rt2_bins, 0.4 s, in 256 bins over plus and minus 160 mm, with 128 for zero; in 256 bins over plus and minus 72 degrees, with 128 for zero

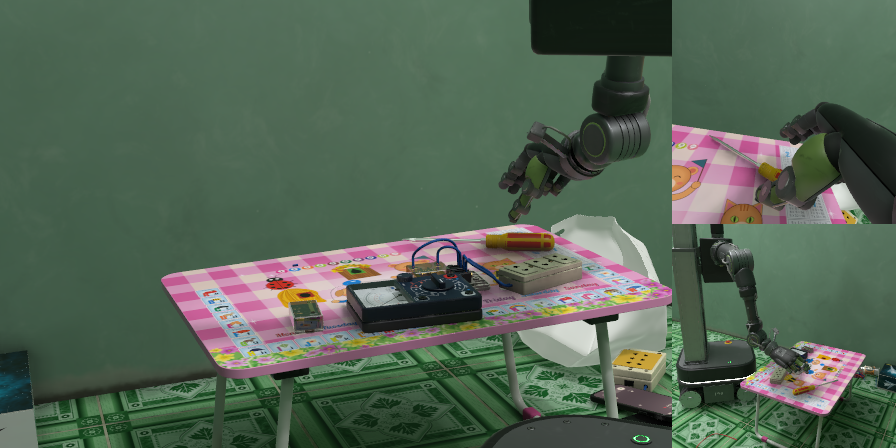R 344 -547 386, 59 1 -81, 41 -87 28, 64, tips 16 9 113, 25 87 113, 7 91 114, -12 47 64, -26 44 58. Camera -175 918 766, 47 -85 -26, -88 -47 -5

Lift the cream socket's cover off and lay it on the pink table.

0 122 171 132 108 165 142 60 128 128 128 128 128 128 128 128 128 128 128 128 128 128 128
